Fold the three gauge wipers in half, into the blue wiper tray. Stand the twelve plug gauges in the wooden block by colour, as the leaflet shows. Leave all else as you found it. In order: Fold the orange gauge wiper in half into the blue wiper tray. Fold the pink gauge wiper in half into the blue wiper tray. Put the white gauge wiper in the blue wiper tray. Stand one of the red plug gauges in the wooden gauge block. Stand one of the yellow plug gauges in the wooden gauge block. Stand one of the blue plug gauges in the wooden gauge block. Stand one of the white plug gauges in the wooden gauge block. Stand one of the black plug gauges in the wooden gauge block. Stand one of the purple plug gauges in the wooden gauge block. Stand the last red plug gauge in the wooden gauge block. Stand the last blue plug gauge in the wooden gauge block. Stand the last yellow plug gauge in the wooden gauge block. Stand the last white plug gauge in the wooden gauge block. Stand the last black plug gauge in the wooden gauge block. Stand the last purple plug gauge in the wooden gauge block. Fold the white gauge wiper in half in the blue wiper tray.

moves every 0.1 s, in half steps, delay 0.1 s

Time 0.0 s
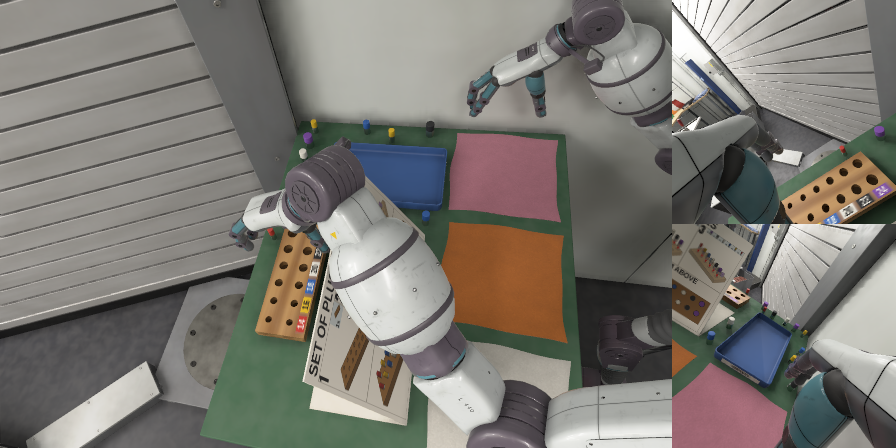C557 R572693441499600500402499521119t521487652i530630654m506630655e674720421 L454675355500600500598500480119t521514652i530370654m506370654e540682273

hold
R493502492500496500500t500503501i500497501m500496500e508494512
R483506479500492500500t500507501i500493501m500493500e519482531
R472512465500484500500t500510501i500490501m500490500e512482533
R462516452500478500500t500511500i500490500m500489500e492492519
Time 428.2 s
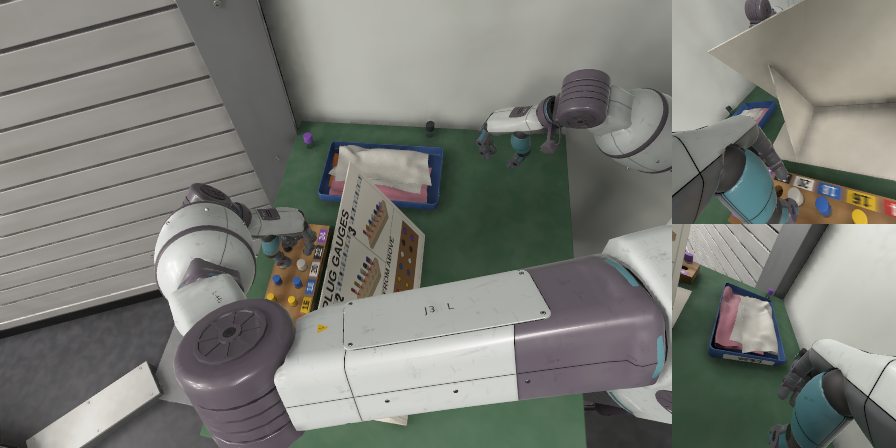C557 R569714424500600500426500567036t521529654i530586654m506586654e690712396 L449715370506599490413500450015t521467653i523417655m509446593e465609279

L505490532508502503500t500502500i500498500e498492512
L510484552511504506500e497490520
L513482564512506507500e497494526
L517486575514508508500e498500534
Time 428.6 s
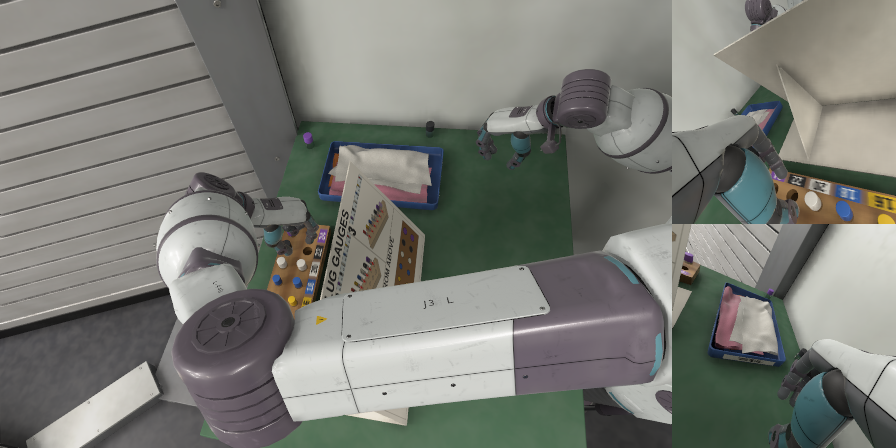C557 R569714424500600500426500567036t521529654i530586654m506586654e690712396 L451713378503600496412500452018t521469653i523415655m509446593e465608281

L518486583515510507500e498502544
L520490585513512506500e499504553
L522494584513516506500e499508558
L524492586513520506500e501508562
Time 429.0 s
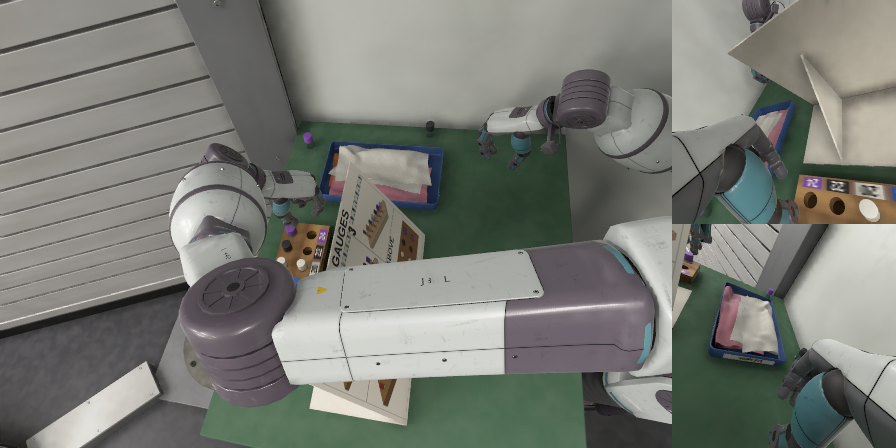C557 R569714424501600500426500567036t521529654i530586654m506586654e690712396 L454710395498600505409501459018t521469653i523415655m509445593e464608290

L525496584512520504500e504510569
L525500584510520503500e507514572
L524496586510520503500e510512574
L526498582510520503500e511514573
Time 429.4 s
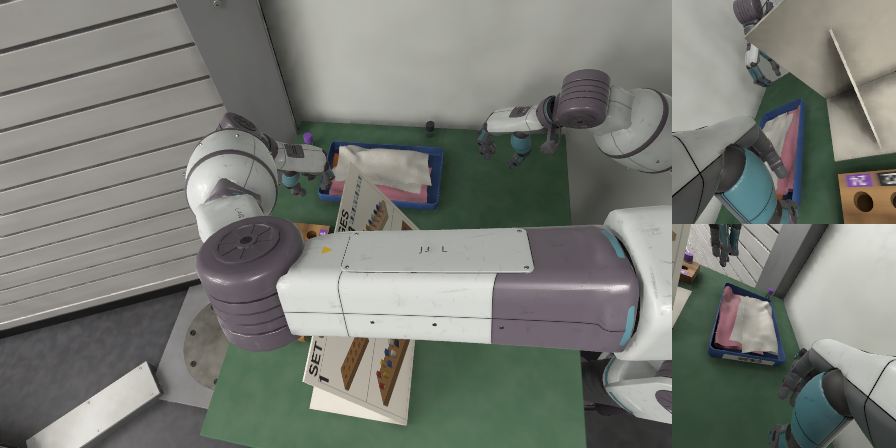C557 R569714424500600500426500567036t521529654i530586654m506586654e690712396 L459709413497599514404501473018t521469653i523415655m509445593e465610305

L532500582510518503500e514512570
L541500576508516503500e514512562
L552500570508514503500e515508558
L560502563506512502500e514508550
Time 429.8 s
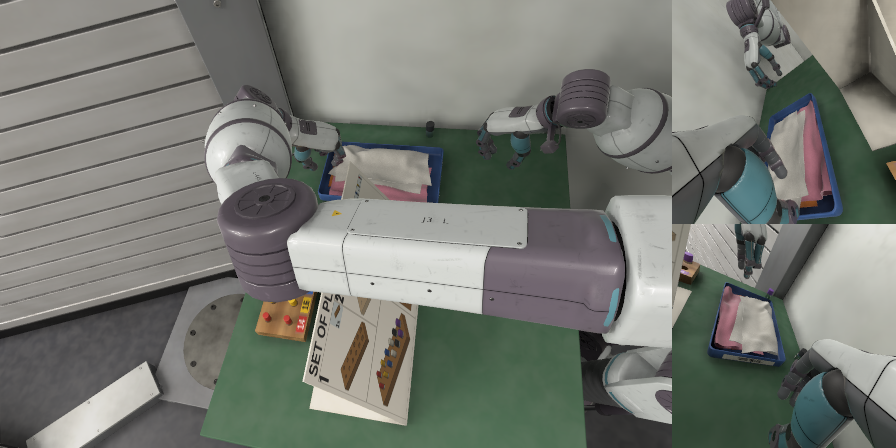C557 R569714424500600500426500567036t521529654i530586654m506586654e690712396 L467709430497598520401500485018t521469653i523415655m509445593e468613320

L564498561507512501500e514506547
L569502555506512499500e514508544
L572500555507510501500e515504542
L571498552507510501500e516502538
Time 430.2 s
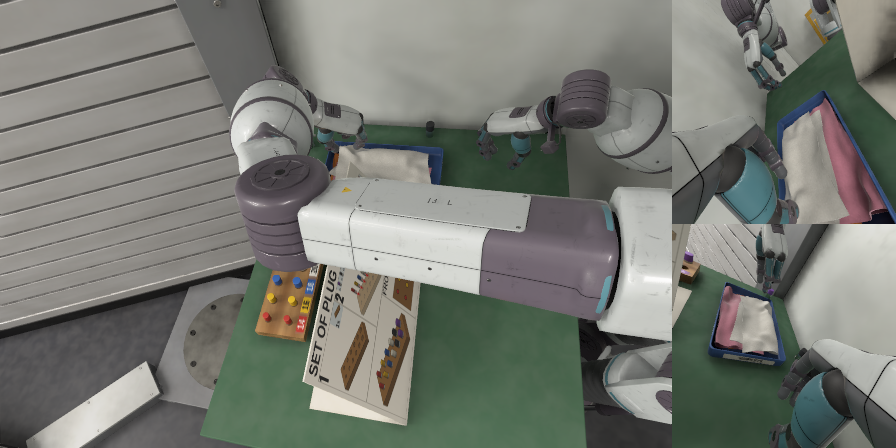C557 R569714424500600500426500567036t521529654i530586654m506586655e690712396 L480709443499597524400500494018t521469653i523415655m509445593e471615330

L575498547506510499500e517504539
L579504542503508500500e514506537
L580502538504506501500e513504531
L582504532504504501500e513504528
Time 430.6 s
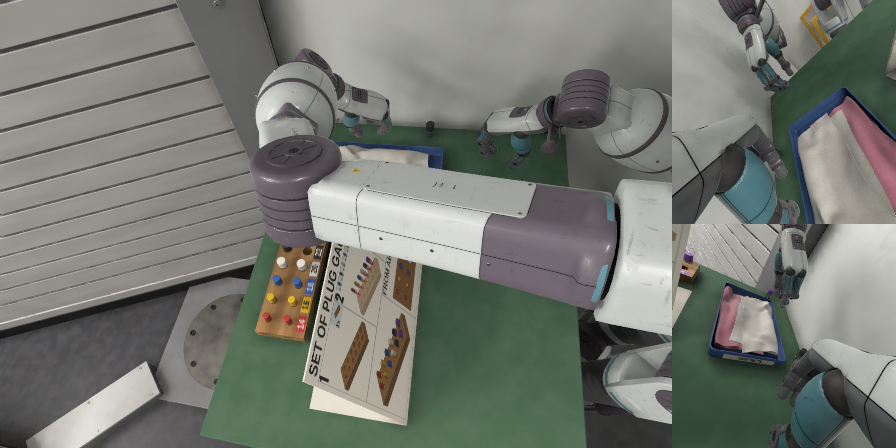C557 R569714424500600500426500567036t521529654i530586654m506586654e690712396 L496709453500596527400500500018t521469653i523415655m509445593e474615338

L583504528504504498500e513502526
L588510521504504498500e513506528
L587518519503504500500e513510526
L586514520503504500500e514508527
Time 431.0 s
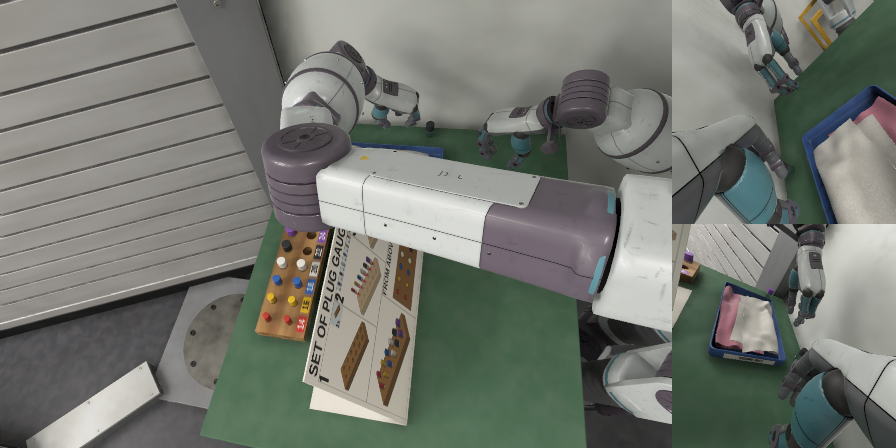C557 R569714424501600500426500567036t521529654i530586654m506586654e690712396 L514711458501596529400500503018t521469653i523415655m509445593e477616344

L582520519e518510529
L569524522501502498500e521516532
L553524527503502500500e522518533
L534530522e522522527
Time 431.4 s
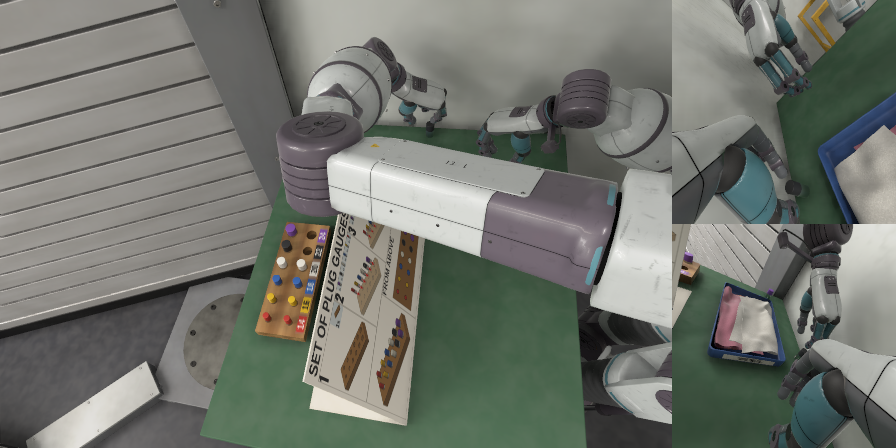C557 R569714424500600500426500567036t521529654i530586654m506586654e689712396 L531716464502595531400500505018t521469653i523415655m509445593e482619353

L518528517
L505512509
hold
hold
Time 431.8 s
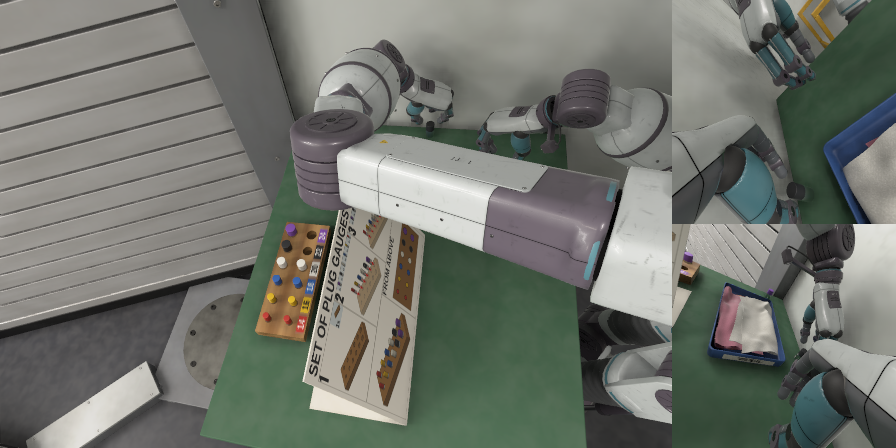C557 R569714424500600500426500567036t521529654i530586654m506586654e690712396 L533719466502595531400500505018t521469653i523415655m509445593e484622355

L500500500
hold
L502504504
L503508505
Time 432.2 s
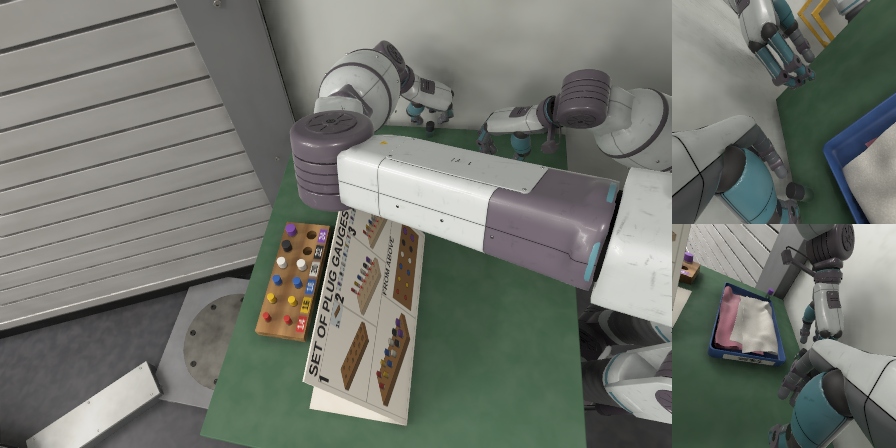C557 R569714424500600500426500567036t521529654i530586654m506586654e690712396 L533719466502595531400500505018t521469653i523415655m509445593e484622355

L502510504
L500512503
L502510501
L503512500
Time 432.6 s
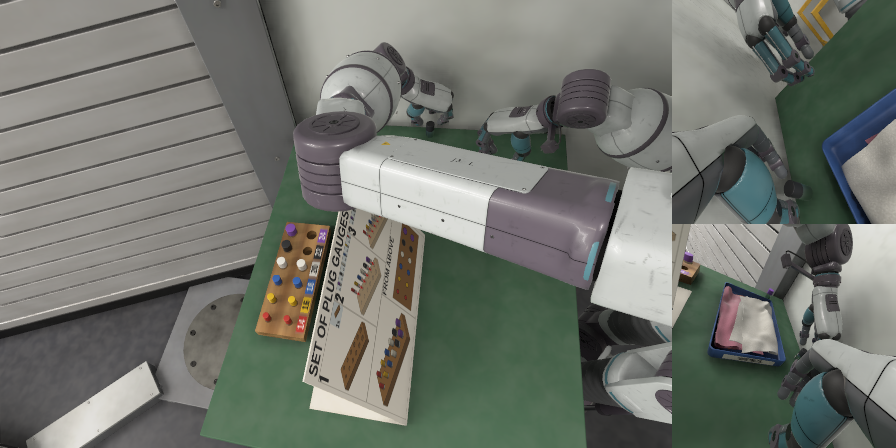C557 R569714424500600500426500567036t521529654i530586654m506586654e690712396 L534722467502595531400500505018t521469653i523415655m509445593e485623356

L500510500
L500512500
L500512500
L500512500
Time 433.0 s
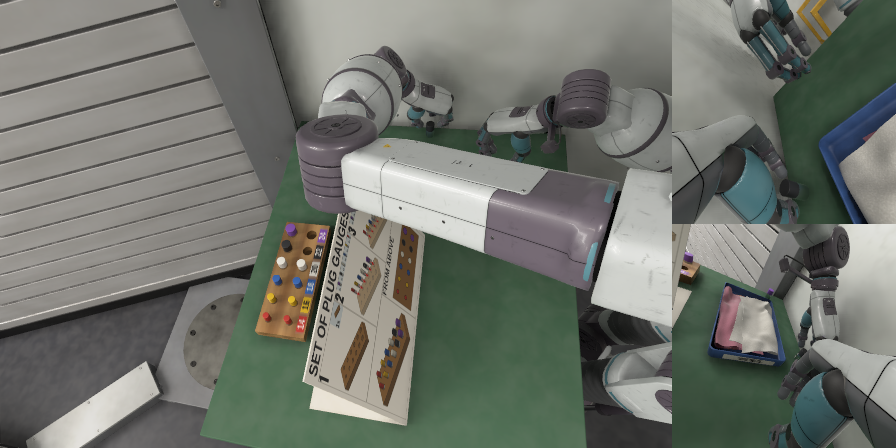C557 R569714424500600500426500567036t521529654i530586654m506586654e690712396 L534724467502595531400500505018t521469653i523415655m509445593e485625356

hold
L500502500
L500500500
hold
Lt500498500i500502500
Lt500495500i500505500
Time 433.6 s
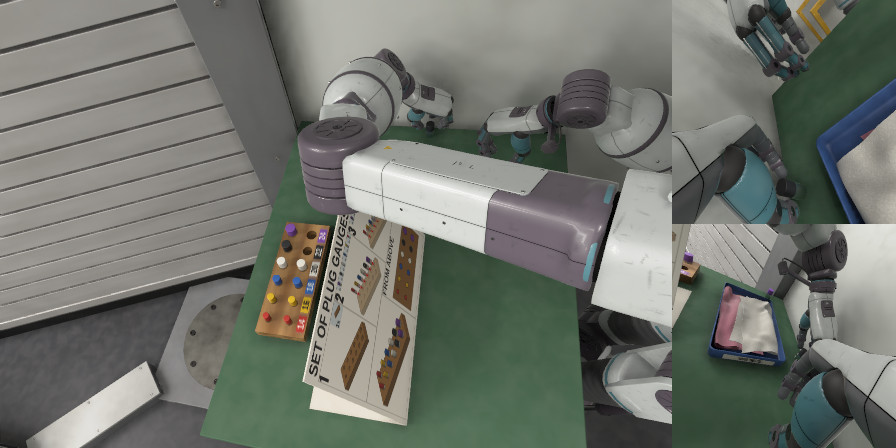C557 R569714424500600500426500567036t521529654i530586654m506586654e690712396 L534725467502595531400500505018t521469653i523415655m509445593e486626356

Lt500495500i500505500
Lt500495500i500505500
Lt500496500i501505500
Lt500496500i501505500
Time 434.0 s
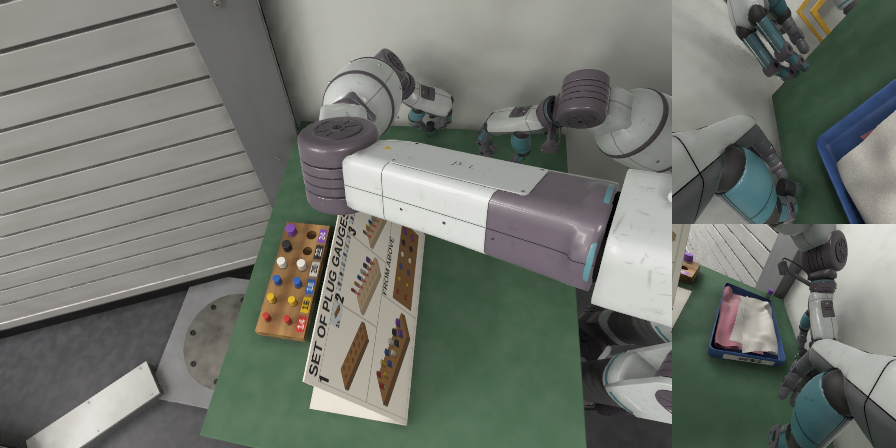C557 R569714424500600500426500567036t521529654i530586654m506586654e690712396 L534725467502595531400500505009t521463653i523422655m509445593e486626356

Lt500496500i501506500
Lt500497499i500505499
Lt501488497i502513496m500500497
Lt502479493i503520492m500501496
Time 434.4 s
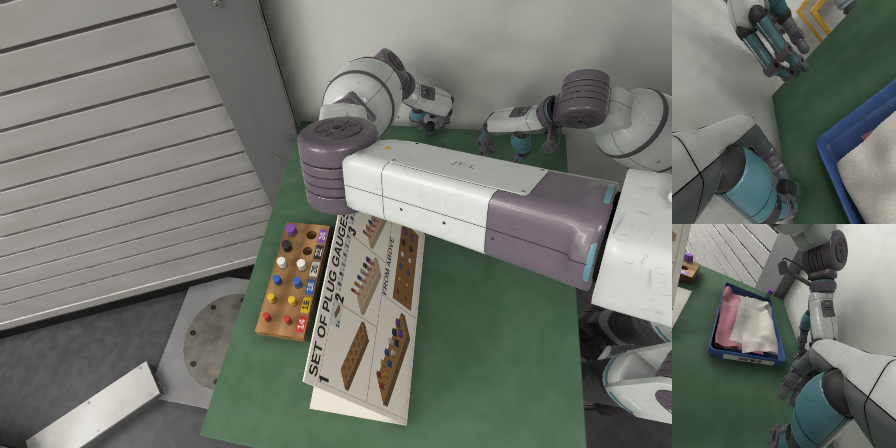C557 R569714424500600500426500567036t521529654i530586654m506586654e690712396 L534725467502595531400500505007t521462653i524424655m509445593e486626356

Lt503477492i504522491
Lt503476492i504522492m500500496
Lm500500496
Li504523492m500500496
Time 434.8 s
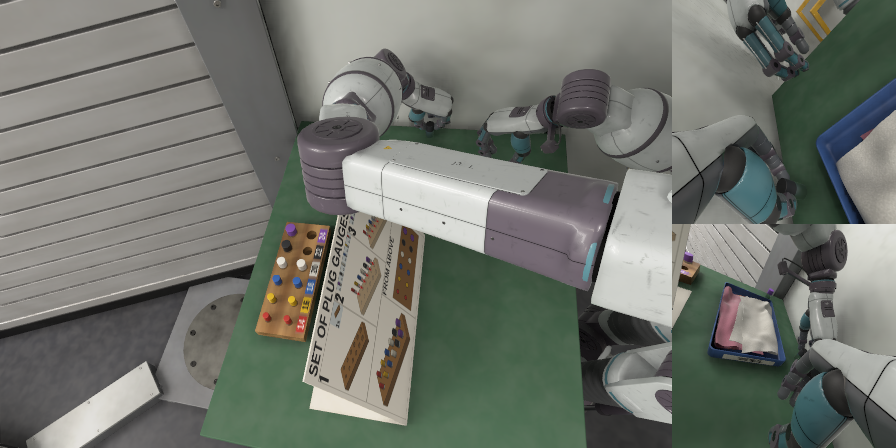C557 R569714424500600500426500567036t521529654i530586654m506586654e690712396 L534725467502595531400500505004t521460653i524425655m509446587e486626356

Lm500500496
hold
Lm500500496
hold
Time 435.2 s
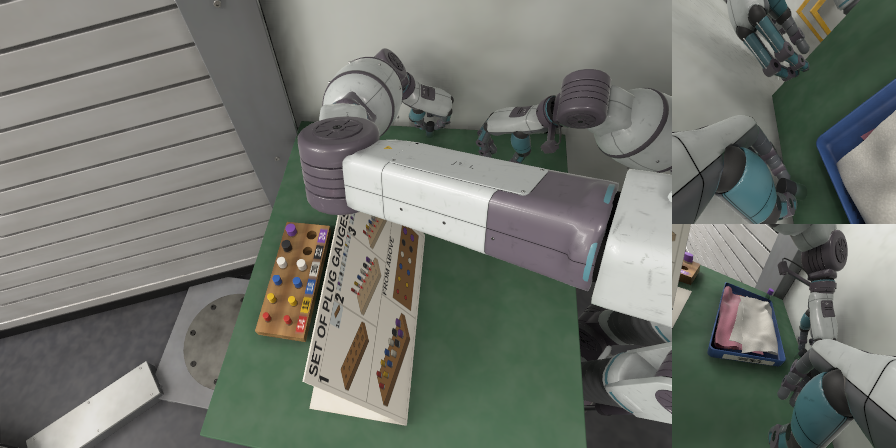C557 R569714424500600500426500567036t521529654i530586654m506586654e690712396 L534725467502595531400500505004t521460653i525425655m509446583e486626356

Lm500499497
L500498500
L498486499e493482499
L497468495e488470496
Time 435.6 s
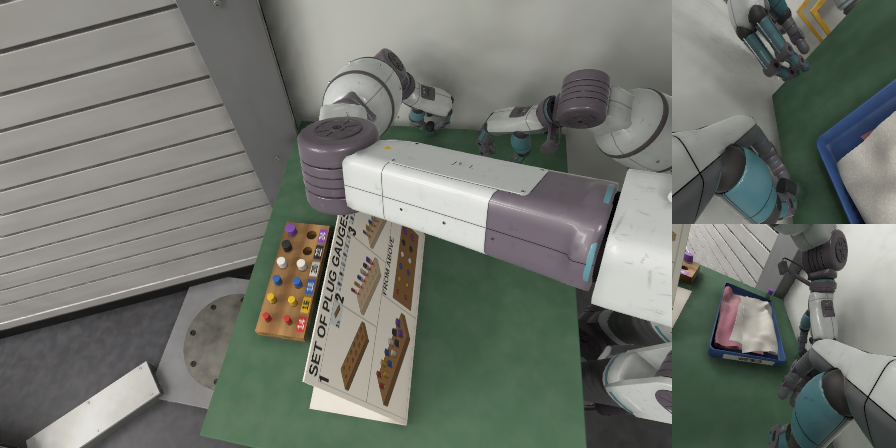C557 R569714424500600500426500567036t521529654i530586654m506586654e690712396 L534725467502595531400500505005t521460653i525425655m509445580e486626356

L493446489
L487434484
L467442477
L448456472500498500500e473468463
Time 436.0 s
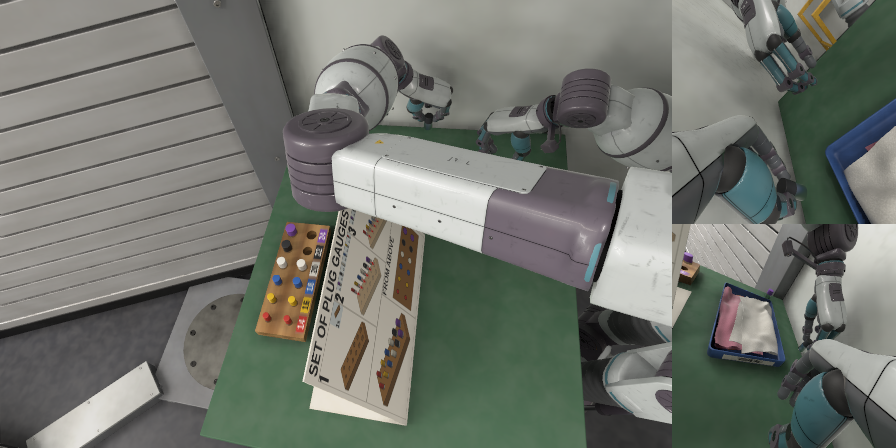C557 R569714424500600500426500567036t521529654i530586654m506586655e690712396 L532714464502595531400500505005t521460653i525425655m509445580e482619354

L432472474e476478463
L419482479500498500500e481490467
L417494480498496499500e484502469
L414494480e484500469
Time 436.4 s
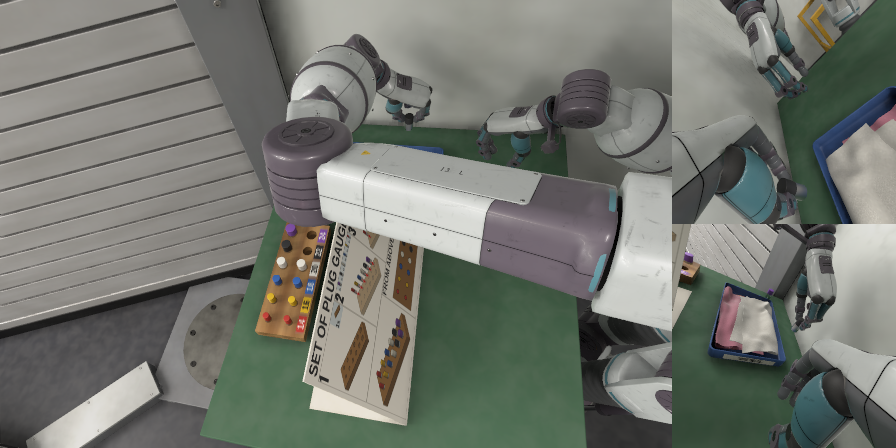C557 R569714424500600500426500567036t521529654i530586654m506586654e690712396 L517709459501595531400500504005t521460653i525425655m509445580e477615346

L417494480499496502500e487498469
L417496475499496502500e487500469
L420496469500494500500e486498463
L420498462500494500500t504477492m500499499e484498459
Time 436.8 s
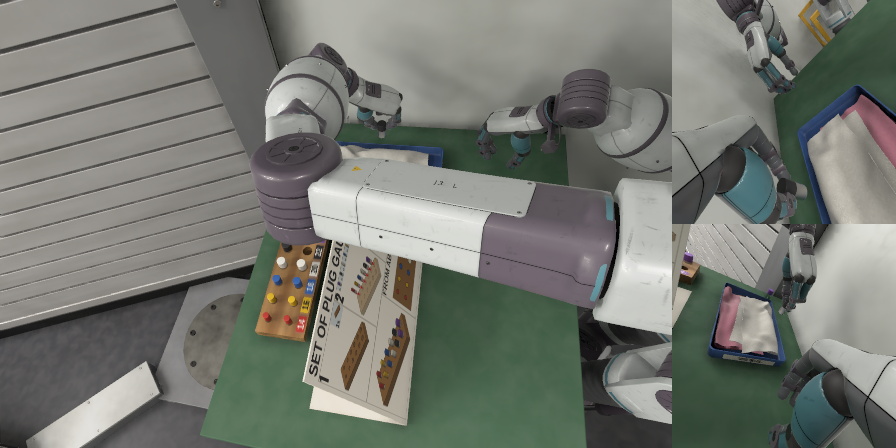C557 R569714424500600500426500567036t521529654i530586654m506586654e690712396 L500707454500595531400500501005t521460653i525425655m509445580e474615339

L424500457500492500500e484498456
L427502454499492502500e483498453
L429500451499490502500e483496451
L430500450499490502500e483496448
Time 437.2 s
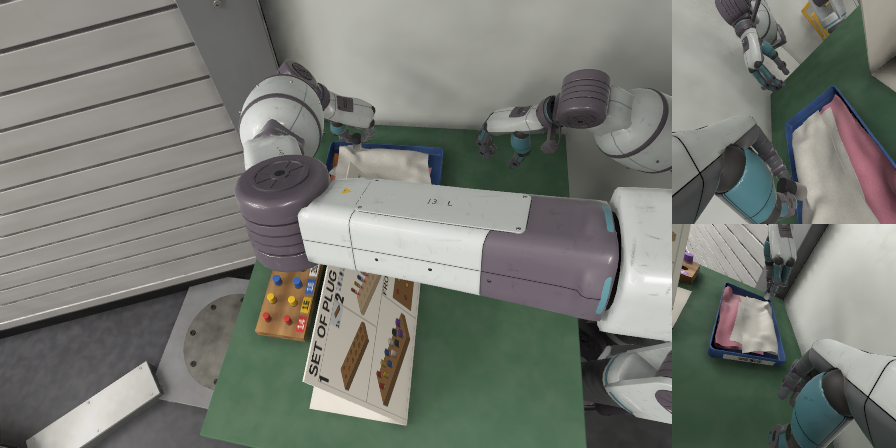C557 R569714424500600500426500567036t521529654i530586654m506586654e690712396 L484708445498595531400500495005t522460653i525425655m509444579e471615330

L433498446500488500500e485494445
L435500443500488500500e485496442
L439498439502486501500e486492438
L446502434500486500500e485494432
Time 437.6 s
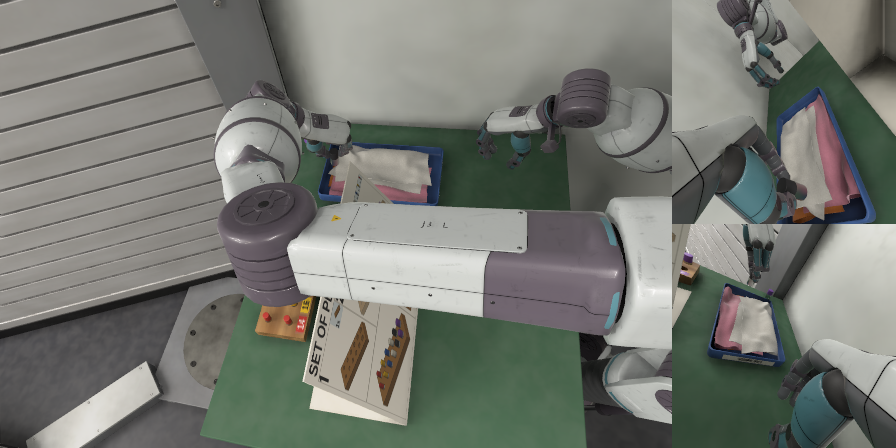C557 R568714424500600500426500567036t521529654i530586654m506586654e690712396 L470707434495595531401500487005t522460653i525425655m509444579e468614318

L455498428500482500500e487490423
L464502423500480500500e489490414
L471502418500476500500e492488407
L475504416500474500500e495490404
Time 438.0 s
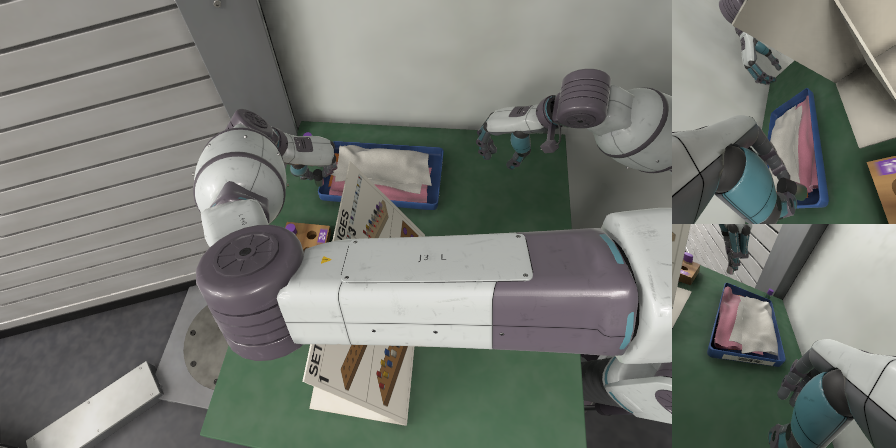C557 R569714424500600500426500567036t521529654i530586654m506586654e690712396 L460708416490595530404499471005t522460653i525425655m509444579e465611298

L478506416500474500500t505477493e499490405
L480506415498478499500e504490408
L480504415500482497500e507494414
L483506415501488496500e509496418
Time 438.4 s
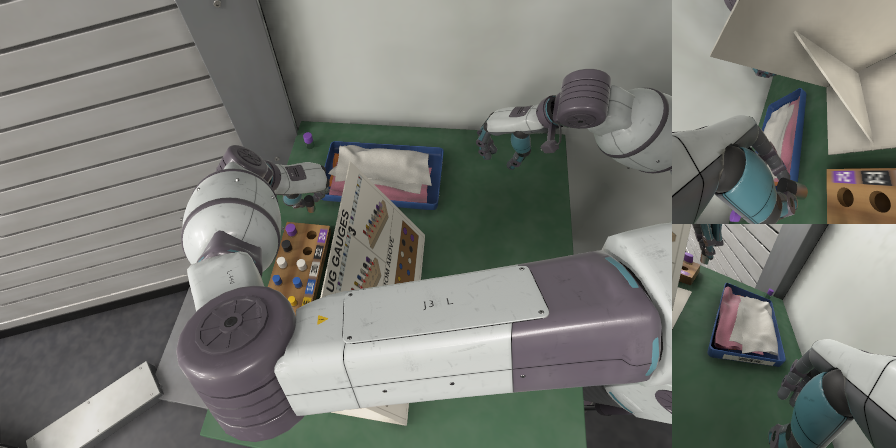C557 R569714424500600500426500567036t521529654i530586654m506586654e690711396 L455709399486595528410500456005t523460653i525425655m509444579e465609278

L483508415502490494500
L484508418502492494500
L487518436501494493500
L492530458
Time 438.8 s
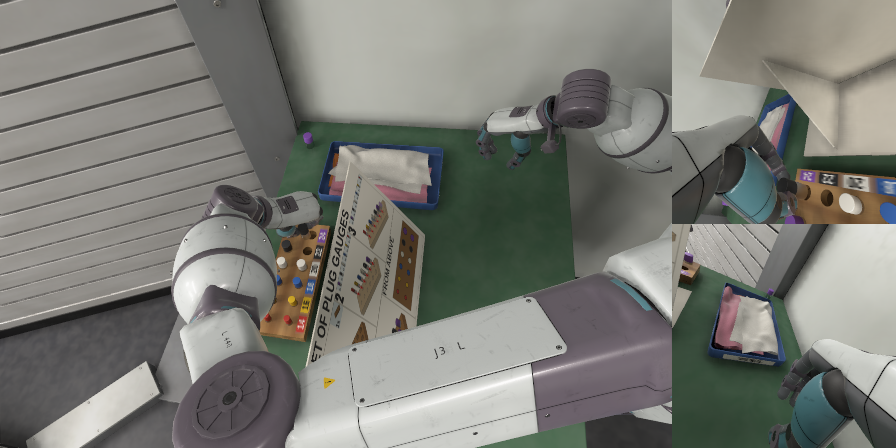C557 R569714424500600500426500567036t521529654i530586654m506586654e690712396 L452711382488595528413504450005t523460653i525425655m509444579e468610263

L497538482
L498530496
L502518501
Le499496504
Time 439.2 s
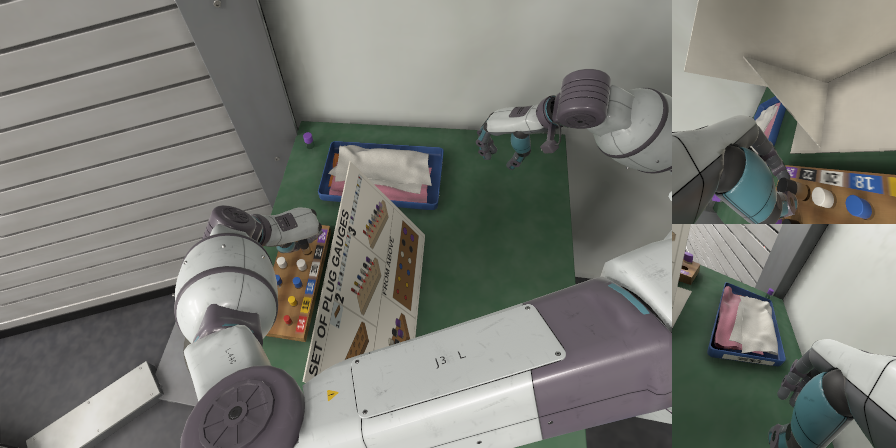C557 R569714424500600500426500567036t521529654i530586654m506586654e690712396 L452717380489595528413505450005t523460653i525425655m509444579e468613263

hold
hold
hold
L499502502
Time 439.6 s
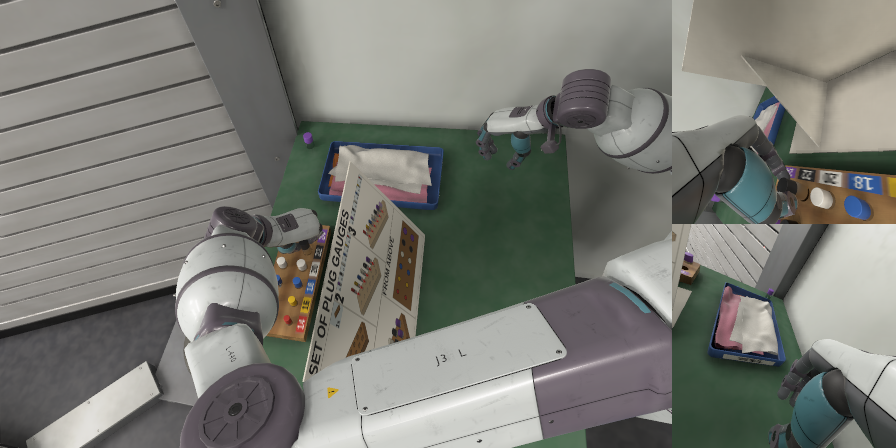C557 R569714424500600500426500567036t521529654i530586654m506586654e690712396 L452718380489595528413504450005t523460653i525425655m509444579e468613264

L498502503
hold
L499502502
L500502500
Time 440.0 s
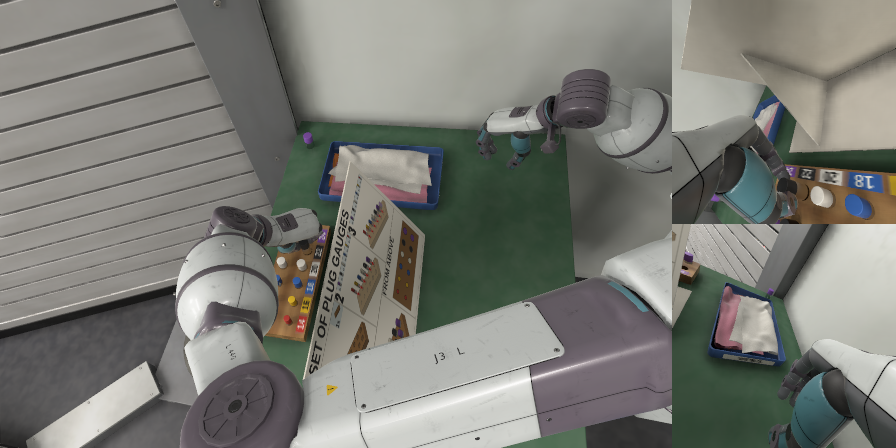C557 R569714424500600500426500567036t521529654i530586654m506586654e690712396 L452718380489595528413504450005t523460653i525425655m509444579e468613264

L500504500
hold
L500502500
L500502500
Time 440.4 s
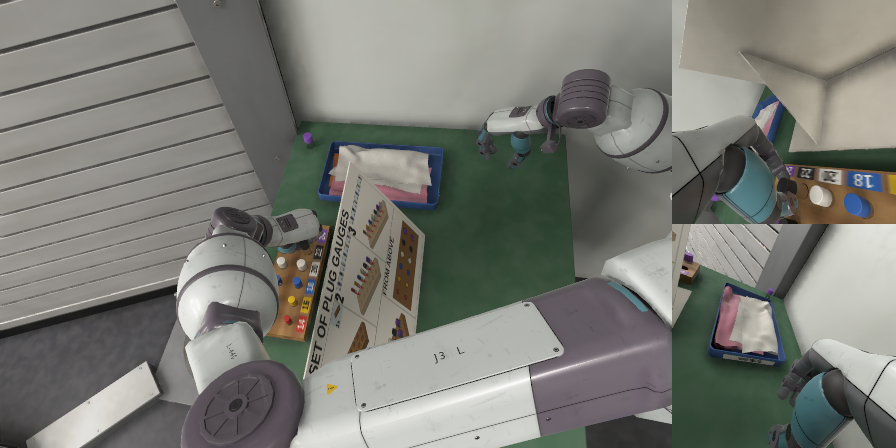C557 R569714424500600500426500567036t521529654i530586654m506586654e690712396 L452719380489595528413504450005t523460653i525425655m509444579e468613265

hold
L500502500
L500504500
L500506500
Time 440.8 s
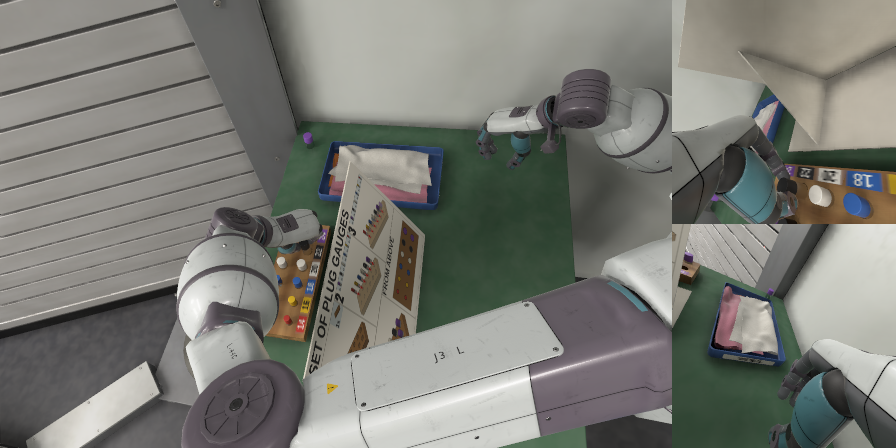C557 R569714424500600500426500567036t521529654i530586654m506586654e690712396 L452719380489595528413504450005t523460653i525425655m509444579e468613265

L500506500
L501508498
L501508498
L500510500
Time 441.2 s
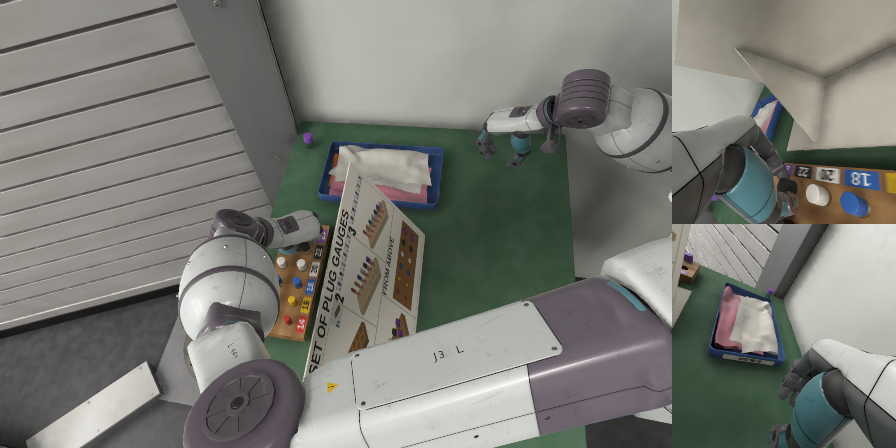C557 R569714424500600500426500567036t521529654i530586654m506586654e690712396 L452721380489595528413504450005t523460653i525425655m509444579e468614265

L500508500
L500508500
L500504500
L500504500
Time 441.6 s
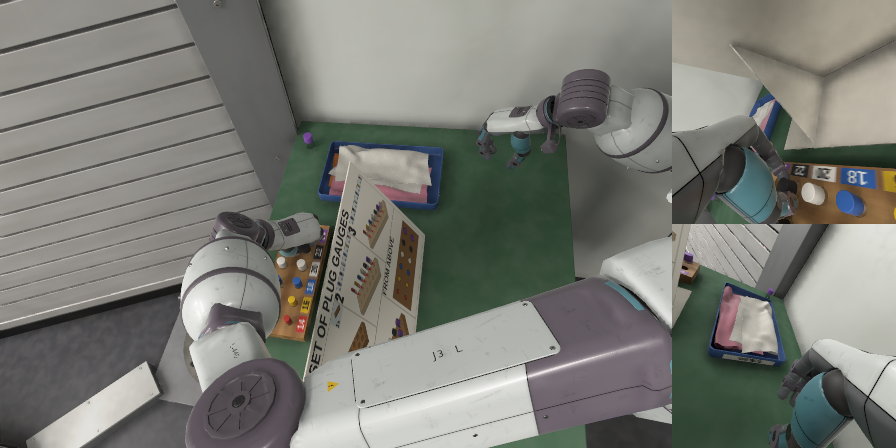C557 R569714424500600500426500567036t521529654i530586654m506586654e690712396 L452723380489595528413504450005t523460653i525425655m509444579e468615266

L500504500
hold
L500502500
L500504500
hold
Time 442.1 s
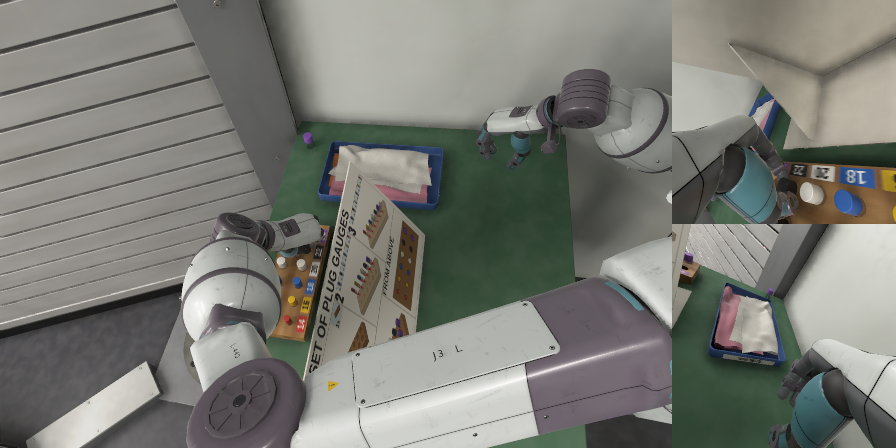C557 R569714424500600500426500567036t521529654i530586654m506586654e690712396 L452723380489595528413504450005t523460653i525425655m509444579e468616266

L500500500
hold
hold
hold
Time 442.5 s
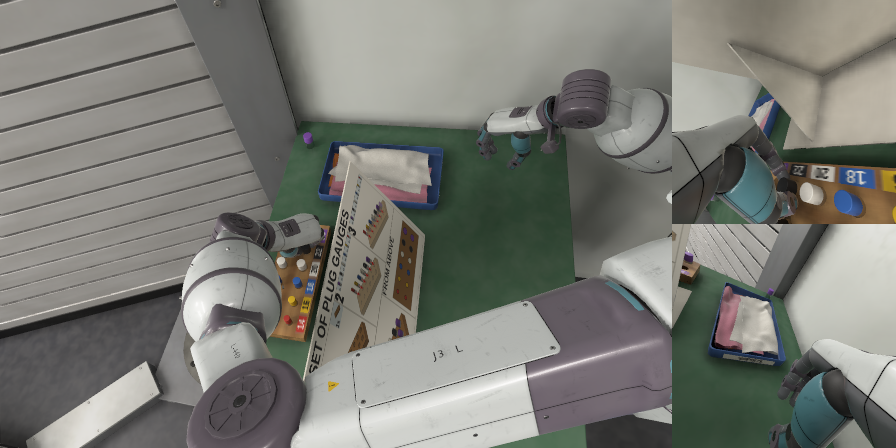C557 R569714424500600500426500567036t521529654i530586654m506586654e690712396 L452723380489595528413504450005t523460653i525425655m509444579e468616266

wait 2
Lt503480493i503521492
Lt501491498i501510497
Lt500501500i499500500
Li500499500
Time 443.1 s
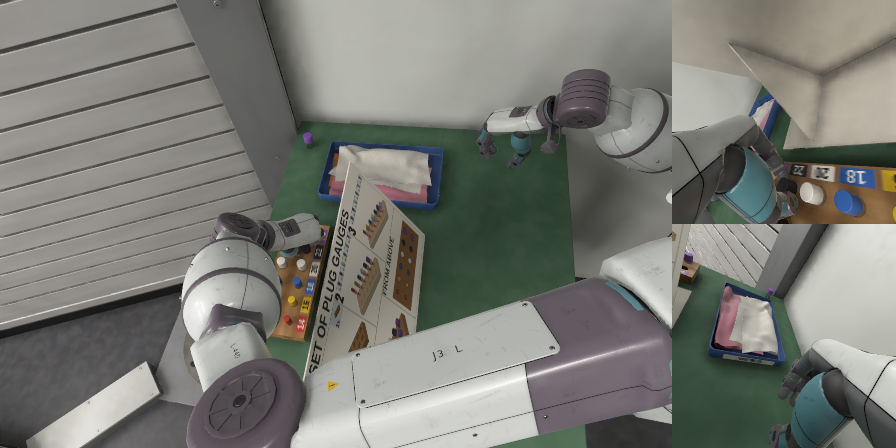C557 R569714424500600500426500567036t521529654i530586654m506586654e690712396 L452723380489595528413504450006t523461653i525424655m509444579e468616266

hold
Lt501500500i501500500
Lt500502500i500499500
Lt500506500i499494500m500501502
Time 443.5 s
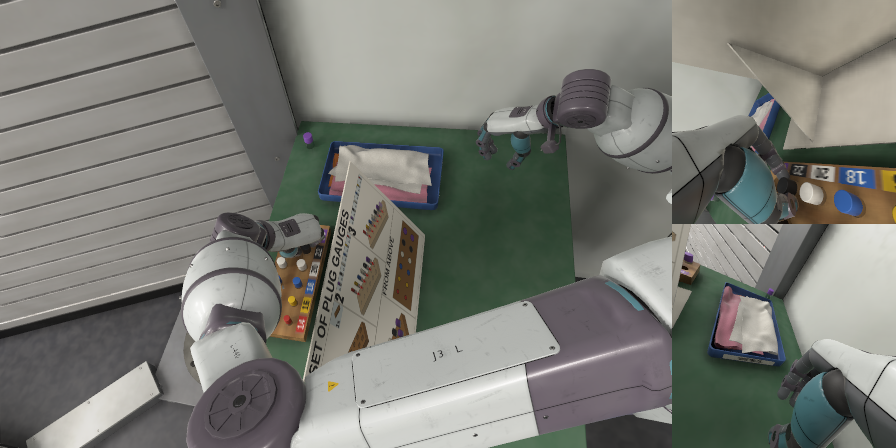C557 R569714424500600500426500567036t521529654i530586654m506586654e690712396 L452723380489595528413504450008t523462653i525422656m509444579e468616266

Lt499507500i498493499m500501507
Lt499503500i498496499
Lm500500507
Lm500501506
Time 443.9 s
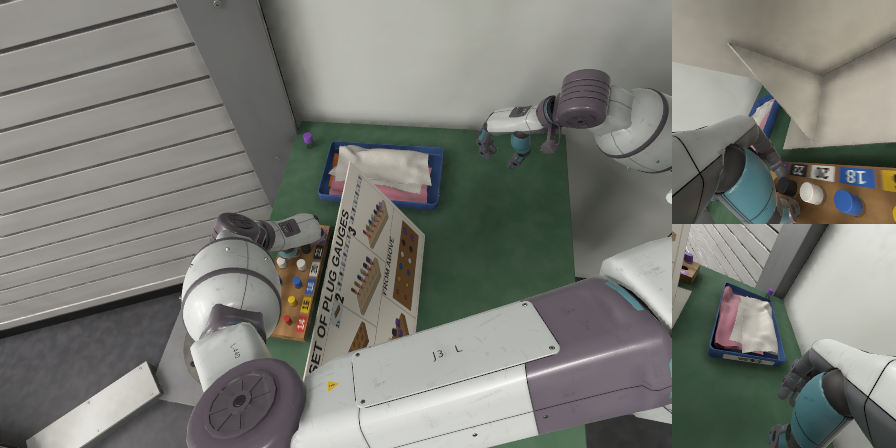C557 R569714424500600500426500567036t521529654i530586654m506586654e690712396 L452723380489595528413504450017t522468653i523416655m509445584e468616266

Li500501500m500501506
L500494500
L500486500m500500503
L500476500
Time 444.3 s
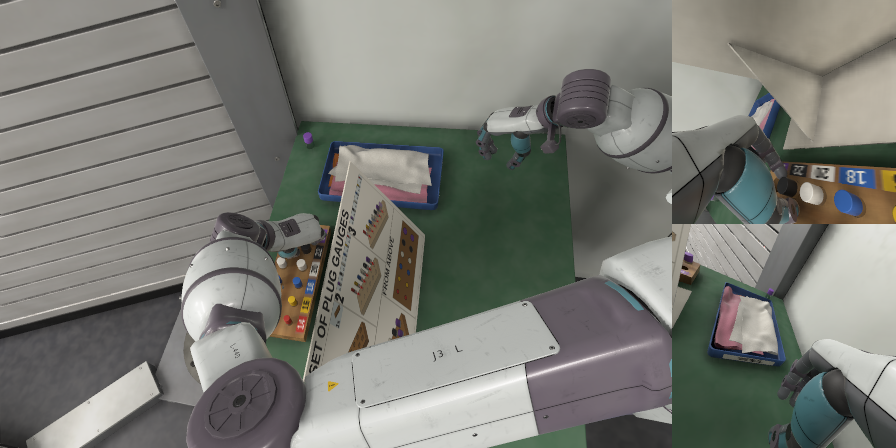C557 R569714424500600500426500567036t521529654i530586654m506586654e690712396 L452723380489595528413504450015t522467653i523417655m509446591e468616266

L500468500
L500466500
L500472500
L500484500
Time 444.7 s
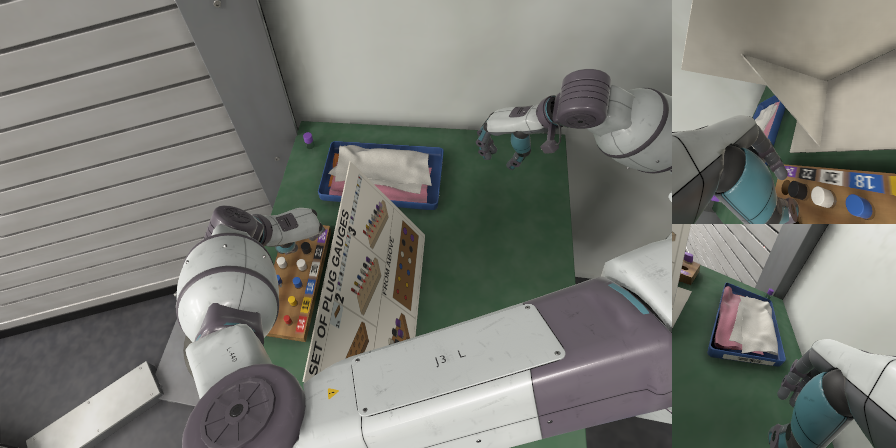C557 R569714424500600500426500567036t521529654i530586654m506586654e690712396 L452716380489595528413504450015t522467653i523417655m509446593e468613263

hold
hold
hold
L503494515499500502500t499503500i499497500
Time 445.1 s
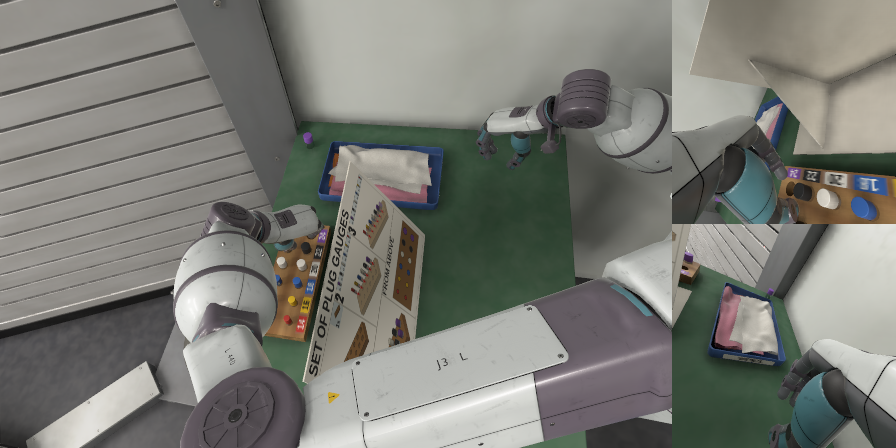C557 R569714424500600500426500567036t521529654i530586654m506586654e690712396 L452715380489595528413504450015t522467653i523417655m509446593e468613263

L505488532496500502500
L507482552493500502500e488486547
L506484563492500501500t500501500i500499500e487486561
L506486576493500499500e487490574
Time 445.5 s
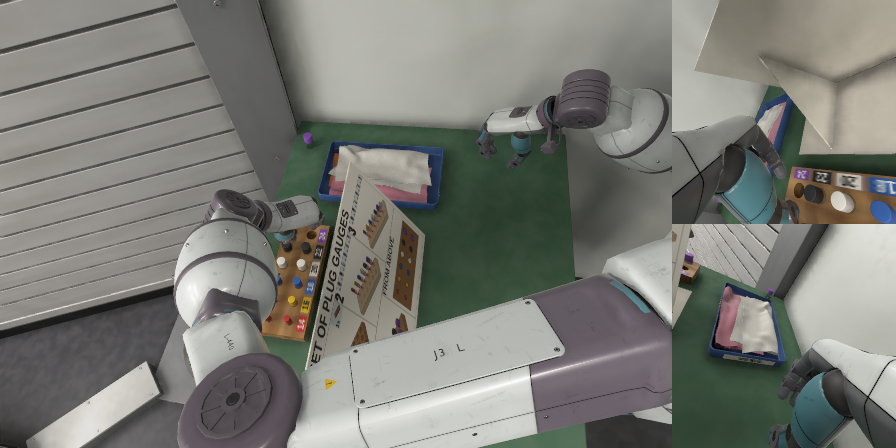C557 R569714424500600500426500567036t521529654i530586654m506586654e690712396 L453712387488596525413502450019t521470653i522414655m509446593e466611271

L504492582493498499500e489496581
L503494587e491500585
L500494587496496499500
L497496584494494498500
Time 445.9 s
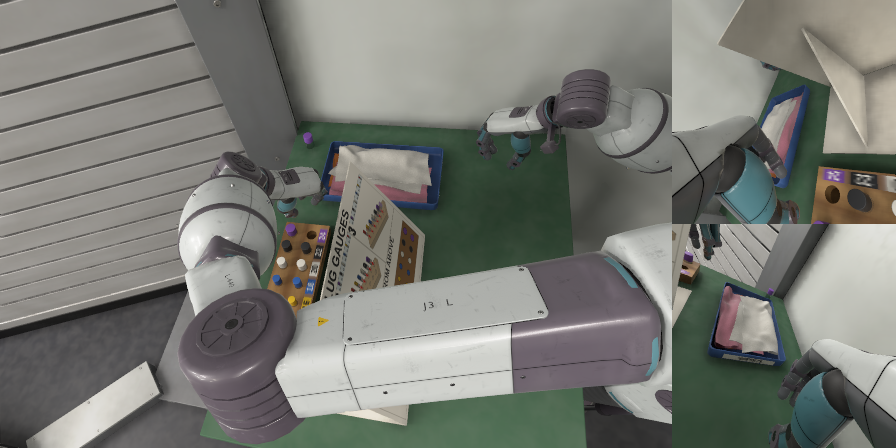C557 R569714424501600500426500567036t521529654i530586654m506586654e690712396 L453710404488597521414500449019t521470653i523414655m509446593e464611289

L494498585496494499500
L494500585497492498500e507506585
L492500583497492498500e508504586
L491496585497492500500e511506586
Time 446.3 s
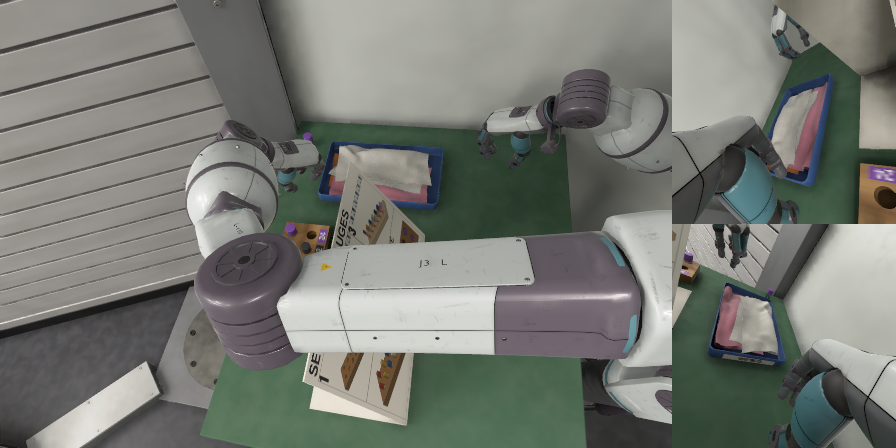C557 R569714424501600500426500567036t521529654i530586654m506586654e690712396 L452710420490598517416501446019t521470653i523414655m509446593e465612302

L494500585497492500500e515512584
L495500586e521512583
L497500584500494500500e524512583
L500506584e528518584
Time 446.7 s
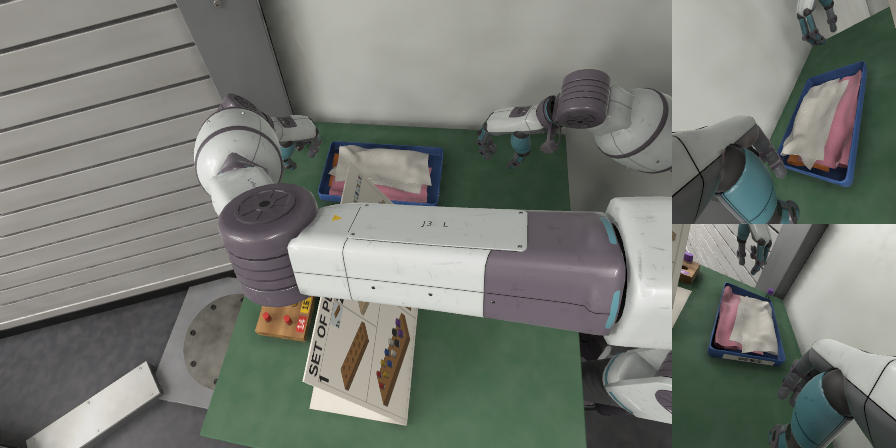C557 R569714424500600500426500567036t521529654i530586654m506586654e690712396 L451710437490599514419501442019t521470653i523414655m509446593e468614321

L500508584502496501500e532520585
L500514584500496503500
L499518581
L500524571500498503500
